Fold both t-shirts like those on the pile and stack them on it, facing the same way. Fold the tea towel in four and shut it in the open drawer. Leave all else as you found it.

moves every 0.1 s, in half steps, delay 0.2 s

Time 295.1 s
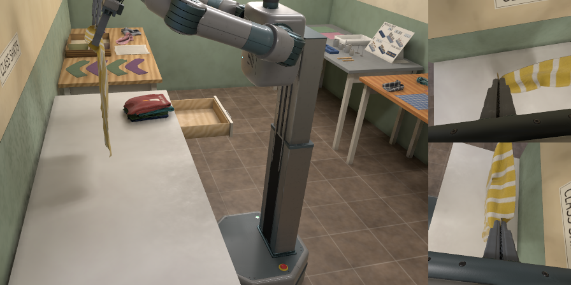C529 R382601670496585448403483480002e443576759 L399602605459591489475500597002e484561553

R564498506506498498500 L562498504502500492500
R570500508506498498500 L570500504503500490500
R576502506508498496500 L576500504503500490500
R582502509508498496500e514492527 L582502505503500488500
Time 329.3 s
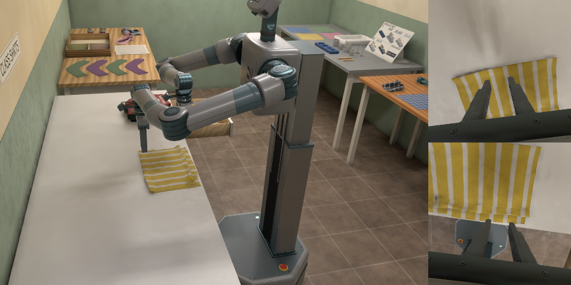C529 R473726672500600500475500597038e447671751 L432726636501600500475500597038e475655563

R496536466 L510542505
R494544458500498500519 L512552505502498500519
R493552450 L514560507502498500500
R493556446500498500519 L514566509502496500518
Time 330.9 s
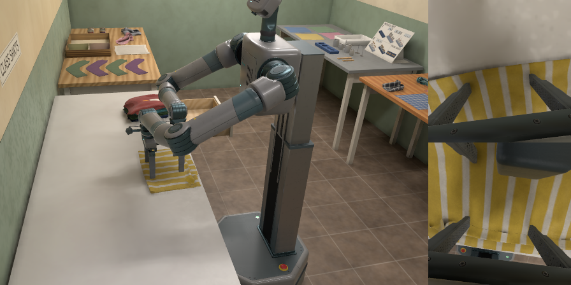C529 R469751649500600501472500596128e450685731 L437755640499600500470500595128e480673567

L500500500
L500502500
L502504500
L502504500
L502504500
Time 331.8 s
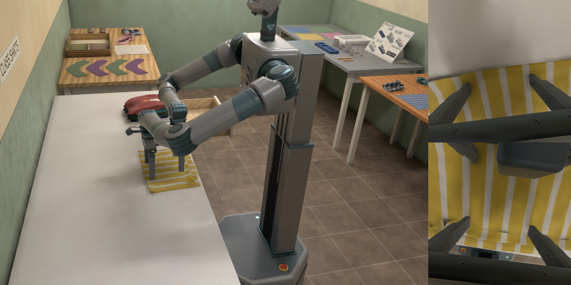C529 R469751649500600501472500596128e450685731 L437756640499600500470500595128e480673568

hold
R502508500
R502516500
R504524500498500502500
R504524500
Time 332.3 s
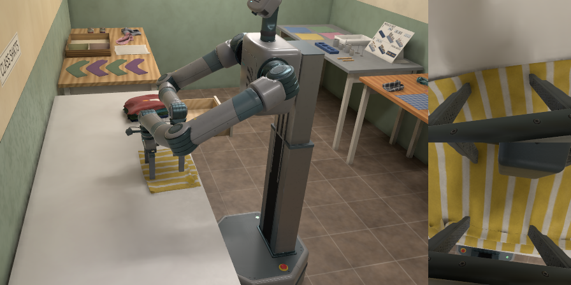C529 R469751649500600501472500596128e450685731 L437756640499600500470500595128e480674568

R512518503
R520508505e502502502
R526502507
R528498508 L502502500
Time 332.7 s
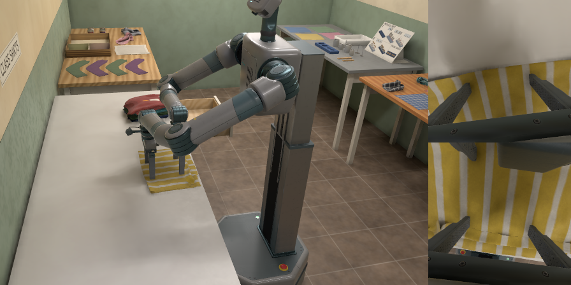C529 R469755649500600500472500596128e452687732 L437756640499600500470500595128e480674568

R528498508
R530498508
R530498508
R530500508
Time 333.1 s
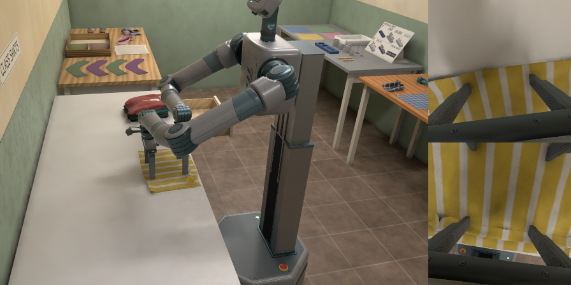C529 R473755650499600500472500596128e452688732 L437756640499600500470500595128e480674568

R530500508
R528500508
R528498508
R528498508
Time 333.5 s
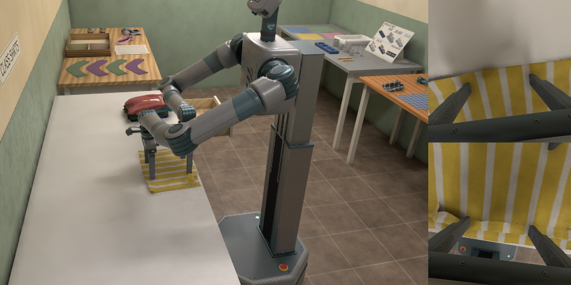C529 R478755652500600500472500596128e453690733 L437756640499600500470500595128e480674568

R530498508
R530500508
R530500508
R527500510
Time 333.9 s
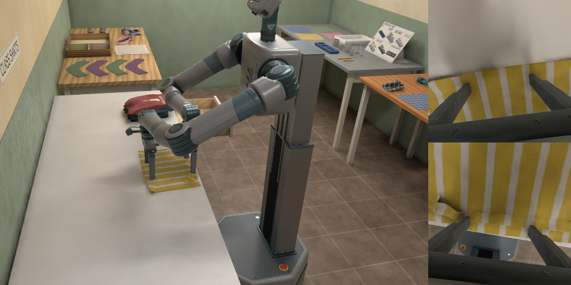C529 R482755653499600500472500596128e454691733 L437756640499600500470500595128e480674568

R527498510
R528498508
R530498508
R528496508
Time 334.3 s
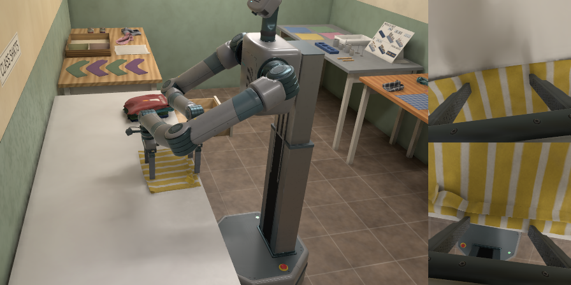C529 R487756654500600500472500596128e456693733 L437756640499600500470500595128e480674568

R520476505
R512452503e483478487
R504434500e465454480
R504432500e455440475
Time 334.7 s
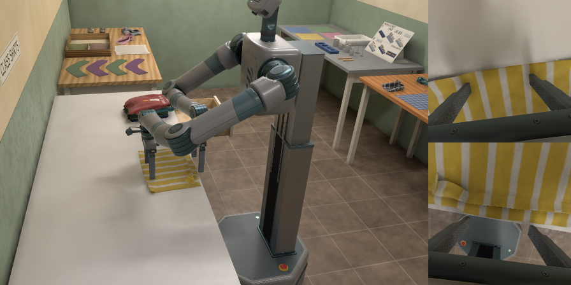C529 R491755656500600500472500596128e457695732 L437756640499600500470500595128e480674568

R502450500e465450482
hold
hold
hold
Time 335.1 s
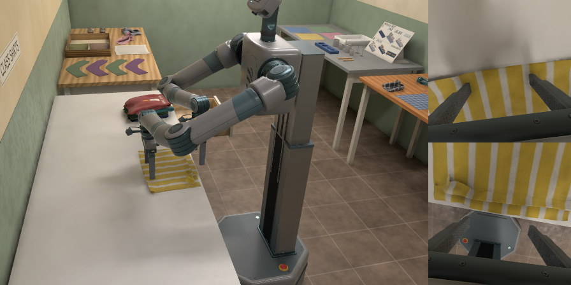C529 R492745656499600499472500596128e451687729 L437756640499600500470500595128e480674568

hold
R491494514500496500491 L504482498502498500490
R482488527500494500482 L504460494502498500490
R474484539500492500500 L504442492500496500490
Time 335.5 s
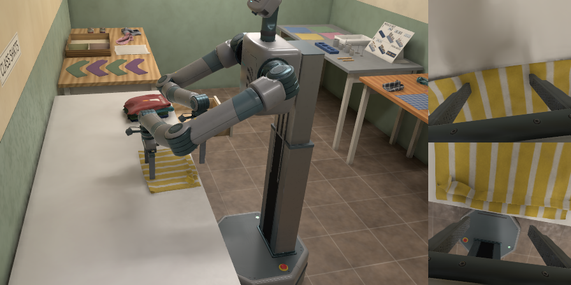C529 R492743656500600500472500596128e450686728 L437756640499600500470500595128e480673568

R472484540502490498490 L507436488500494500482
R462486540502480498500 L510450473500482498500
R450486539500470498490 L511464453500470498490
R440488539500462498500 L512474439500462496500
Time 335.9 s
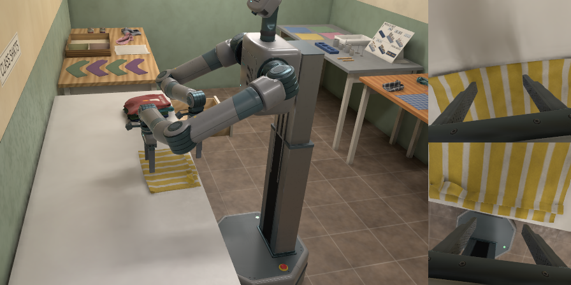C529 R487741662500600500467500594100e449682735 L437748638499600500467499594100e479670565

R438490538500460498490 L514480433500460496490
R438490538500458498500 L514480433500458496500
R438490538500458498490 L514482433500458498490
R436488538500458498500 L514480431498458498500
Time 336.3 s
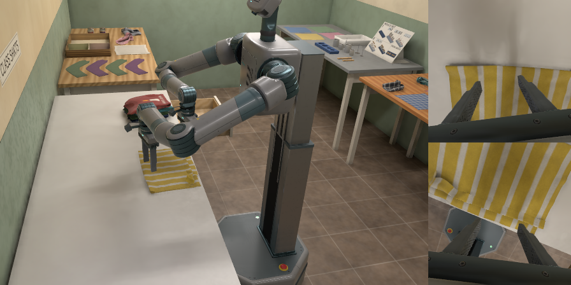C529 R477740668502600500448501585080e447674746 L439744629501600501448500586080e482668557

R436488538500458498490 L514482431498458498490
R436490538500458498500 L514480431500458496500
R436490536500458498497 L514482435500458496497
R436496524498458498500 L511488451500458496500
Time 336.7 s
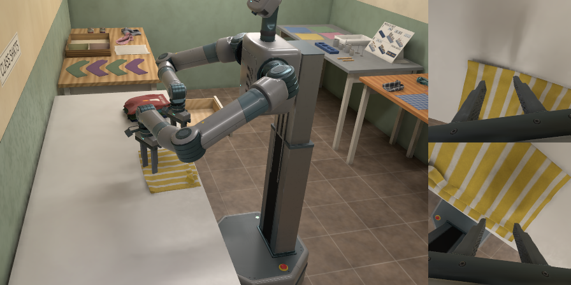C529 R466738675503600501429502570060e447666756 L441741617502600501429501570060e487667548

R435502510498456498496e495470512 L510498467498456496496
R436508498498456498500e490474497 L507506480496456496500
R434508494498456498497 L505508486496454496497
R436508492498456498500 L503508488496454496500
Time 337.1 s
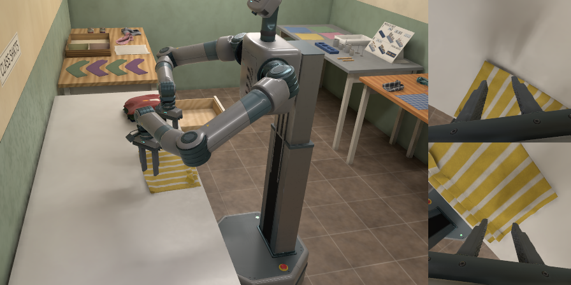C529 R455738678505600501414504550053e447660762 L442739609504600501414503551053e492667542

R436508490498456498496 L505506488498454496496
R436508490498456498500 L505506488498456496500
R436508490498454496497 L505506488498456496497
R436508492496454496500 L505508488498456496500e504506498
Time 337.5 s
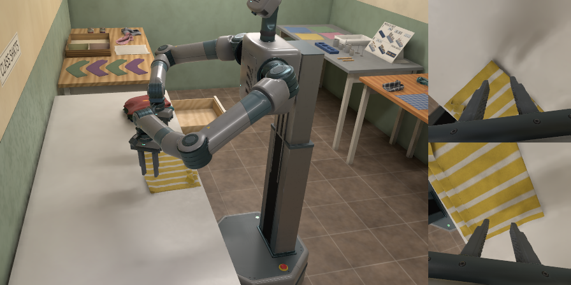C529 R444740677506600501404506527046e445657760 L443741607506600501404506526046e493669542

R434508492496456498496 L505508488496454498496
R434510492496456498500 L505508488496454498500
R436510492498456498497 L505506488498454496497
R436510492498456498500 L505506488498456496500
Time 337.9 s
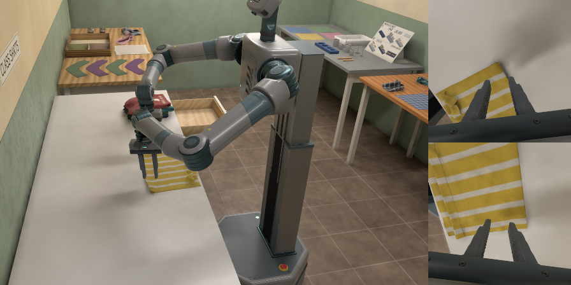C529 R433741676509600501400509501039e444655757 L443742605508600502400508500039e494671541

R440508493498458498500 L505506488498458496500
R458504494498470498500 L504504492498470498500
R478500497
R494498500
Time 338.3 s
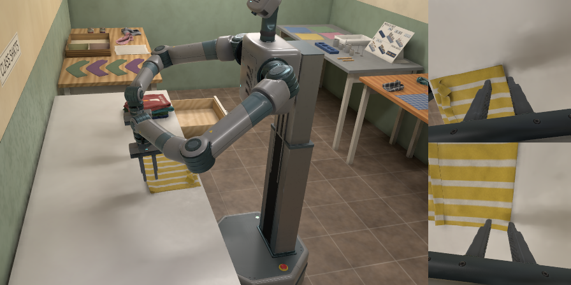C529 R423743674511599503403511476036e442655752 L444744603510599503404510475036e496672540

R500498500500498502500 L502498500
hold
L500498500500500500500
R502506500 L502506500
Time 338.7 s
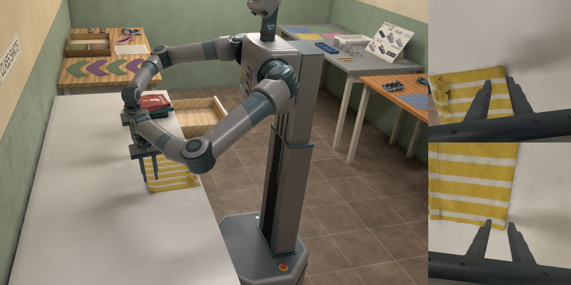C529 R421743674511599503405511472036e441655750 L444744603510599503405510471036e496673540

R502518500 L502518500
R502534500 L504532500
R502548500e503522486 L504544502
R500552500500500502500 L504548502
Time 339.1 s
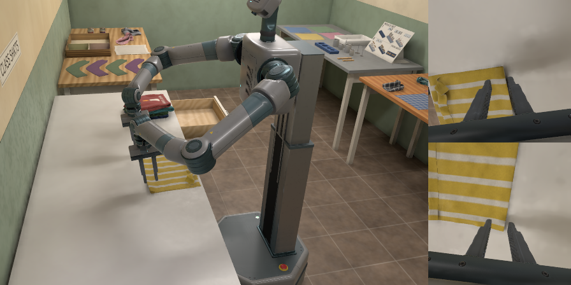C529 R421745674510599503405511472036e441656750 L444746603510599503405511471036e497674540

R500550502 L504548500
R500536500 L502536500
R502522500 L502520500
hold
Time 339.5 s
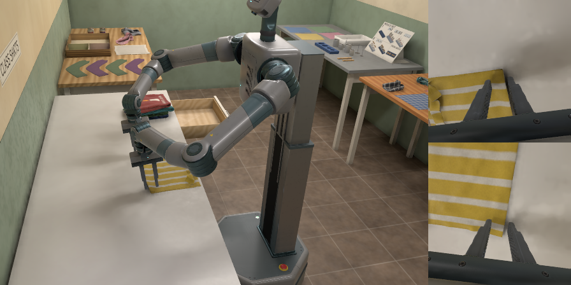C529 R420754674510599503405510472036e442659748 L444754603510599503405511471036e498677542

R502500500
hold
hold
hold
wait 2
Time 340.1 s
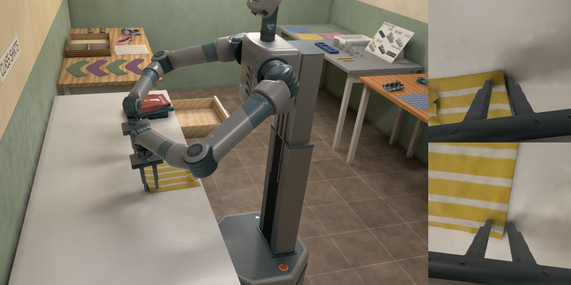C529 R420756674510599503405510472036e443661748 L444756603510599503405510471036e498678542

hold
L502500500
R502500500 L502502500
R502502502 L504504500
R502504500 L504504502
R502504500 L502504502
R502504500 L502506500
R504506500500500500495 L502506500500500500496
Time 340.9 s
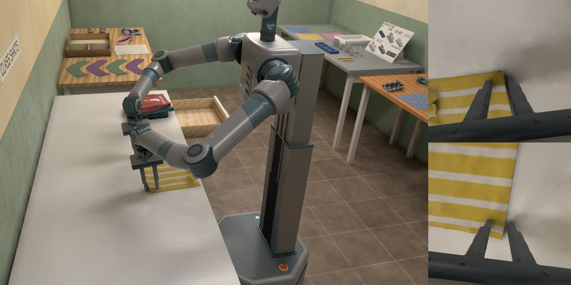C529 R420756674510599503405510472036e443661748 L444756603510599503405510471036e498679542

L504504500
R506506502500500500496 L506504502500500498495
R508504502
R508504502500500498496 L508502502500500498496
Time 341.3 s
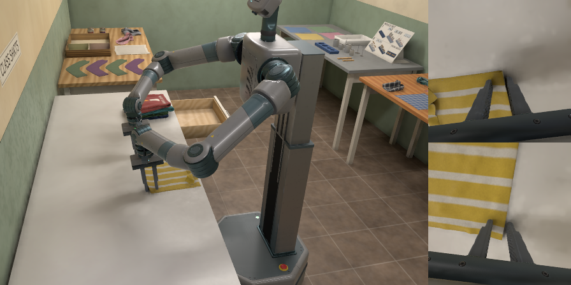C529 R420756674509600503404510472031e443661748 L444756603509600503405510471032e498679542

hold
R510502503500500498494 L508502502500500500494
L510502503
R510502503500500500495 L508502502500500498495
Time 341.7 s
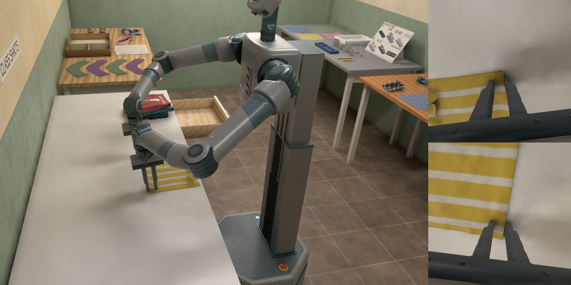C529 R421756674509600503404509472023e443661748 L444756603510599503405510470023e498679542

R510502503 L510502503500500498500
R508502502500500498497 L508502500500500498496
R508504502 L508504500
R508502502500500498497 L506504500500500500497
